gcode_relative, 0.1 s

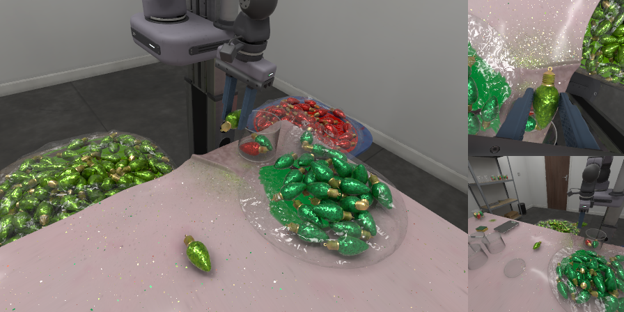R 97 384 153, 5 -10 -99, 20 -97 11, 41. Camera 485 831 535, -51 -57 -65, -78 62 6

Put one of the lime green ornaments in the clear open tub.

G91 G1 X-21.2 Y-4.4 Z0.0 A-0.5 B0.4 C-0.9 S39.9
